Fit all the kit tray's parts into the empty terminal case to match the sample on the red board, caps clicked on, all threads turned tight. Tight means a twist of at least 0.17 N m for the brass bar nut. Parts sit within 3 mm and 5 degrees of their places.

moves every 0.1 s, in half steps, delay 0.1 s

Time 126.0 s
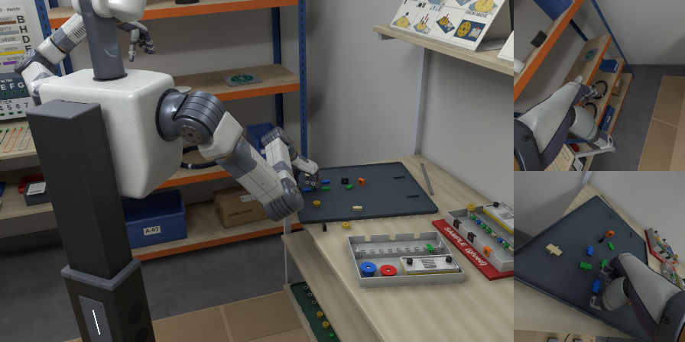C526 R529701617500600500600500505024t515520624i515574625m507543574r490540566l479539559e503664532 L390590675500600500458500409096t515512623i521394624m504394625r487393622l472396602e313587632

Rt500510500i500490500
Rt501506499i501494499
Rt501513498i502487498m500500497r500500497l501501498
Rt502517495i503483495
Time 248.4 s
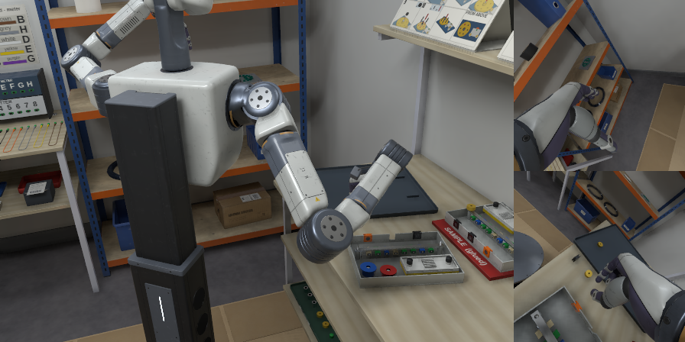C526 R559680544499600500457500590007t515532624i516563626m507544574r490540566l479539559e523648463 L423590685500600500461500408096t515512623i521394624m504394625r487393622l472396602e349587640

R498500536500492500500 B499500480
R496500537500492500500 B499500480
R496500537500492500500 B500501480
R495500539500490500500 B499501479
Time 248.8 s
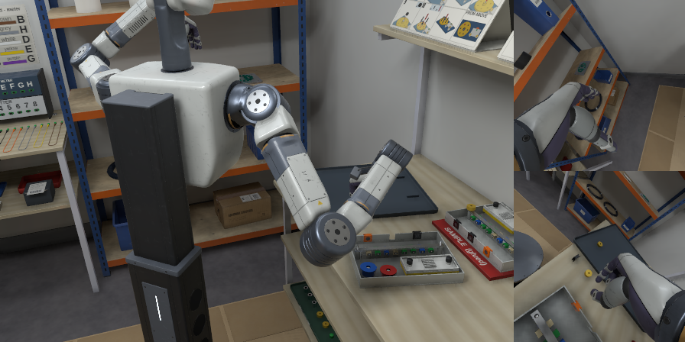C526 R560680544500600500457500590007t515532624i516563626m507544574r490540566l479539559e525650461 L433590686500600500455500411096t515512623i521394624m504394625r487393622l472396602e356587646

R496500541500490500500 B499501478
R498500540500490500500 B499501478
R497500543500490500500 B499501477
R497500543500490500500 B499501477
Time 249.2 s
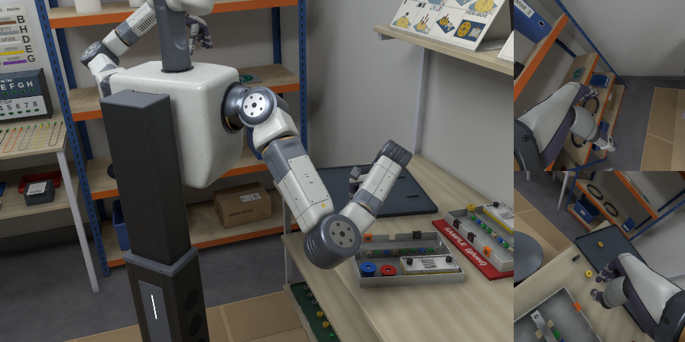C526 R560680544500600500457500590007t515532624i516563626m507544574r490540566l479539559e528650459 L443590686500600500449500414096t515512623i521394624m504394625r487393622l472396602e363587651

R495500544502490499500 B499501476
R496500545502490499500 B499501476
R496500545500490500500 B500501475
R496500545500490500500 B499501475
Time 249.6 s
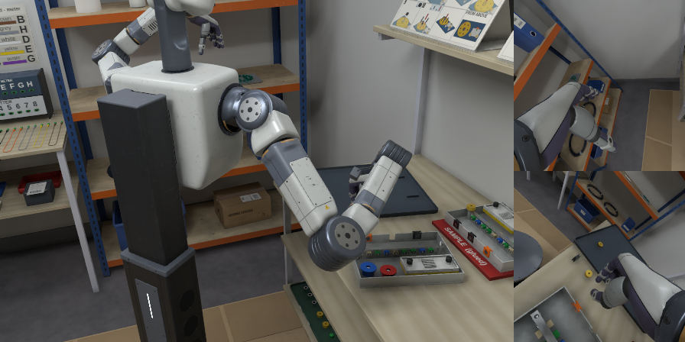C526 R559680544500600500457500590007t515532624i516563626m507544574r490540566l479539559e529650458 L452590685500600500444500417096t515512623i521394624m504394625r487393622l472396602e370587654

R496500547501490502500 B499500475
R496500545501490502500 B499501475
R494498546500490500500 B499501474
R493500549500488500500 B499501474
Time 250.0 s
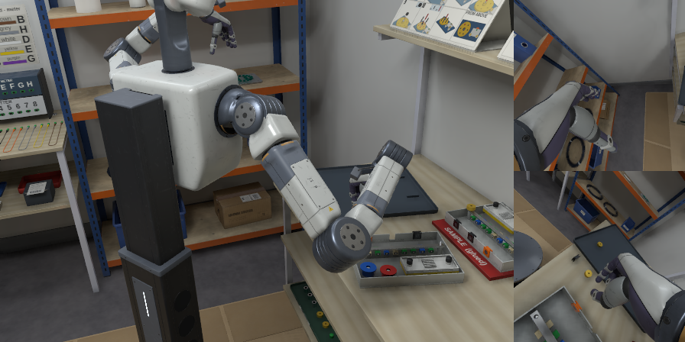C526 R560680544499600500457500590007t515532624i516563626m507544574r490540566l479539559e532650457 L464590683500600500438500422096t515512623i521394624m504394625r487393622l472396602e381587660

R495500548502488499500 B499501474
R497500549502490499500 B499500474
R497500549500490500500 B499500473
R496500547500488500500 B499501473
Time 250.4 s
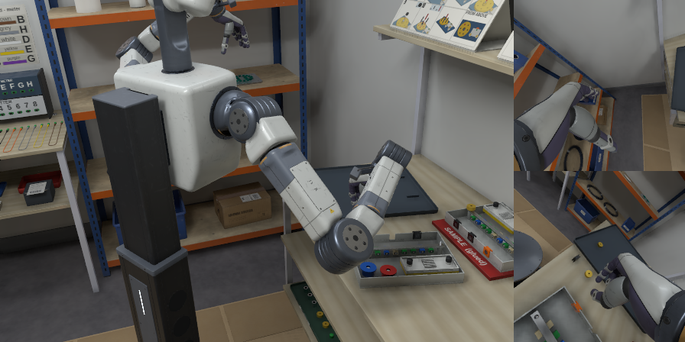C526 R559680544500600500457500590007t515532624i516563626m507544574r490540566l479539559e532651456 L474590681500600500433500426096t515512623i521394624m504394625r487393622l472396602e388587662

R495500548500488500500 B499501474
R494500551500490500500 B498501474
R494498551500490500500 B499501474
R495500548500488500500 B499501473
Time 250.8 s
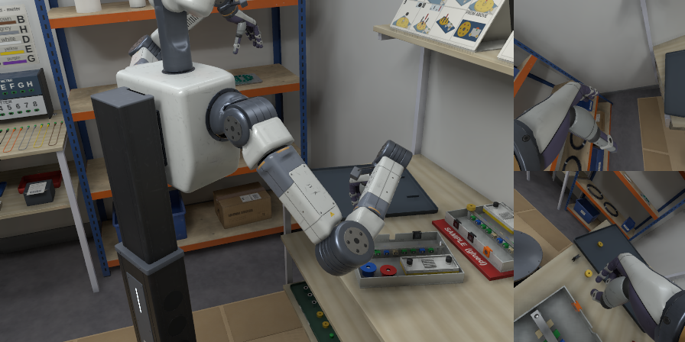C526 R559680544500600500457500590007t515532624i516563626m507544574r490540566l479539559e532652457 L485590677500600500427500432096t515512623i521394624m504394625r487393622l472396602e398587666

R495500550502488499500 B499500473
R497502549500488500500 B498500474
R495500548500490500500 B499501474
R495498548500490500500 B499501475
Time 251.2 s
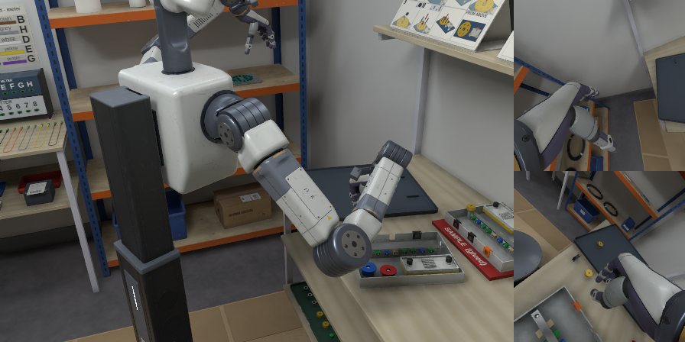C526 R560681544500600500457500590007t515532624i516563626m507544574r490540566l479539559e531654458 L496590672500600500422500438096t515512623i521394624m504394625r487393622l472396602e408587668

R494498551500490500500 B499500475
R495500550502488499500 B499500474
R496502545502490499500 B499501475
R496500545500490500500 B498501475
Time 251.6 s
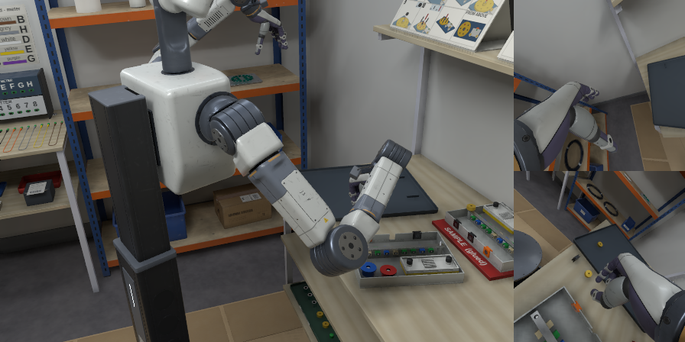C526 R560680544500600500457500590007t515532624i516563626m507544574r490540566l479539559e530656460 L506590668500600500418500443096t515512623i521394624m504394625r487393622l472396602e418587669

R494498546500490500500 B498500476
R496498545500490500500 B499500476
R497500543500490500500 B499501477
R497502543500490500500 B499500477
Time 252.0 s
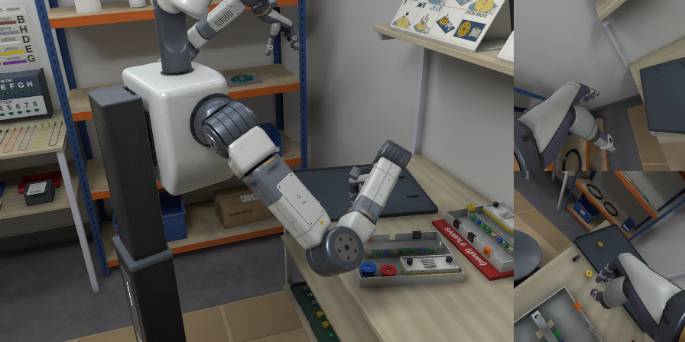C526 R559680544500600500458500591007t515532624i516563626m507544574r490540566l479539559e528657462 L516590661500600500413500450096t515512623i521394624m504394625r487393622l472396602e430587670

R495500544500490500500 B499500477
R496500541500490500500 B499500478
R494500542500490500500 B499500478
R495500539500492500500 B499500479
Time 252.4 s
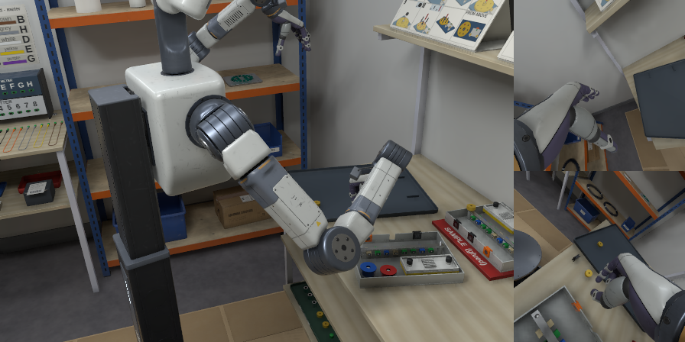C526 R560680544500600500457500590007t515532624i516563626m507544574r490540566l479539559e527657463 L523590656500600500410500455096t515512623i521394624m504394625r487393622l472396602e437587670

R497500538500492500500 B499501480
R497500538500492500500 B499501480
R497500538502492499500 B499500481
R496498537502492499500 B499499482
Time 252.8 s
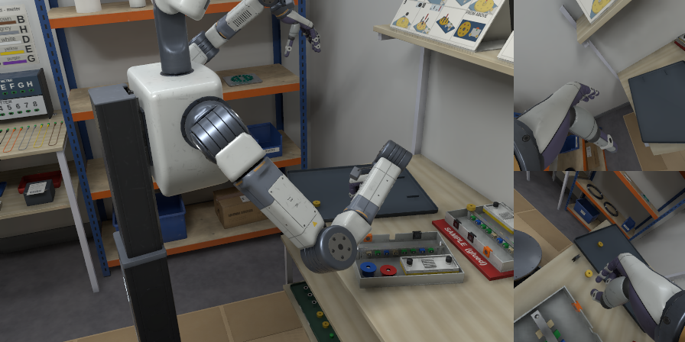C526 R560680544500600500457500591007t515532624i516563626m507544574r490540566l479539559e525657464 L530590650500600500408500461096t515512623i521394624m504394625r487393622l472396602e445587670

R496500532500492500500 B499500482
R496498532500492500500 B499501482
R496500532500494500500 B499500484
R496500532500494500500 B499500485
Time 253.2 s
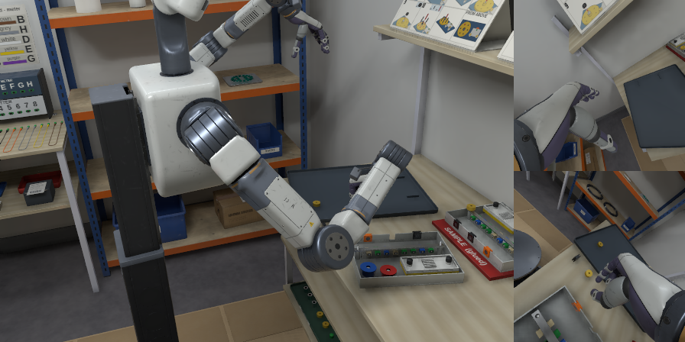C526 R559680544500600500457500590007t515532624i516563626m507544574r490540566l479539559e524657465 L536590644500600500406500466096t515512623i521394624m504394625r487393622l472396602e452587669

R497500528500494500500 B500500485
R498500525500494500500 B500500485
R498500525500494500500 B500500486
R498502525500494500500 B499500488
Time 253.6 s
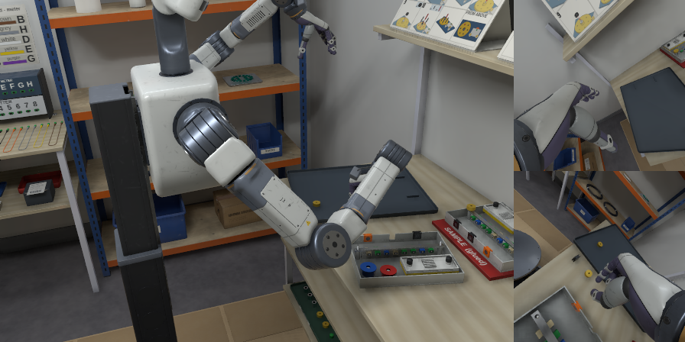C526 R560680544500600500458500591007t515532624i516563626m507544574r490540566l479539559e523657466 L541590640500600500405500470096t515512623i521394624m504394625r487393622l472396602e458587667

R497500523 B499500489
R498498520500496500500 B499500489
R499498518500496500500 B500500490
R499500518500496500500 B500500491
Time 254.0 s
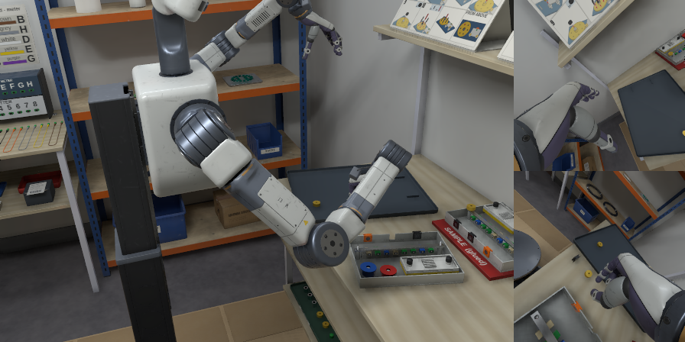C526 R559680544500600500458500591007t515532624i516563626m507544574r490540566l479539559e521656466 L544590636500600500404500473096t515512623i521394624m504394625r487393622l472396602e462587666

R498502516500496500500 B500500492
R497500514 B499500493
R498500512500498500500 B499500494
R498500512500498500500 B500500494
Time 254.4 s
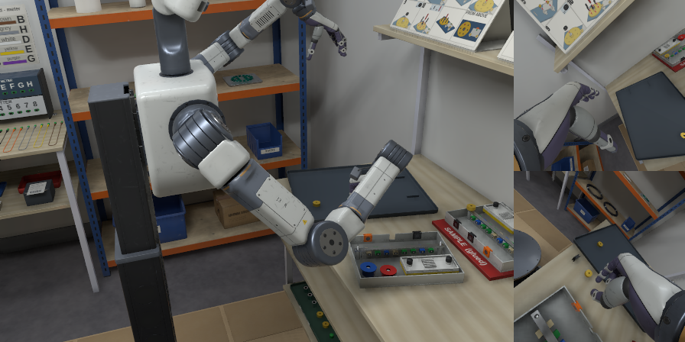C526 R560680544500600500458500591007t515532624i516563626m507544574r490540566l479539559e521656467 L547590633500600500403500476096t515512623i521394624m504394625r487393622l472396602e465587666

R500500509 B500500495
R501500506500498500500 B500500496
R500500504
B500500499
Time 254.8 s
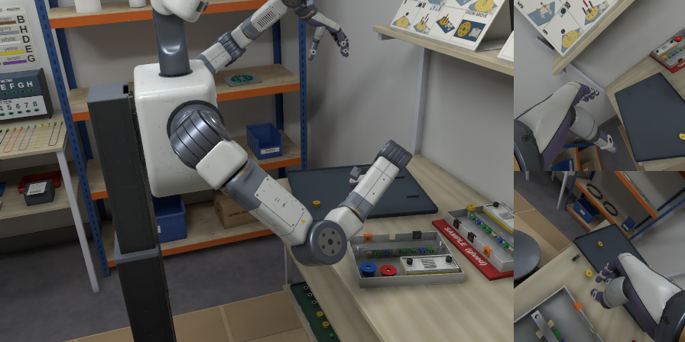C526 R560680544500600500458500591007t515532624i516563626m507544574r490540566l479539559e520655467 L548590632500600500403500477096t515512623i521394624m504394625r487393622l472396602e467587665

R499500503
hold
hold
hold
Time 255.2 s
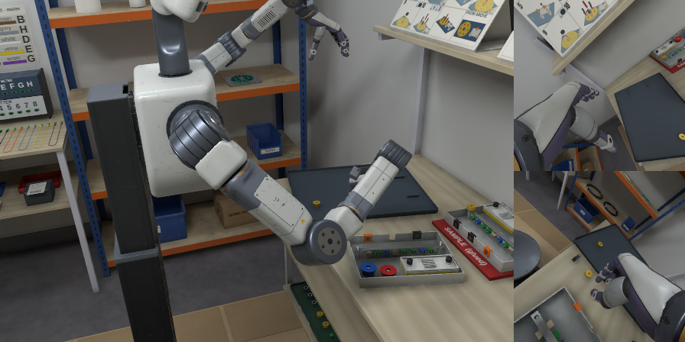C526 R559680544500600500458500591007t515532624i516563626m507544574r490540566l479539559e520655467 L548590631500600500403500477096t515512623i521394624m504394625r487393622l472396602e468587665

R481502511500502500500t500497501i499502500
R460504519500508500500
R453504522500526500500i500502500
R459504520500546500500t500499500
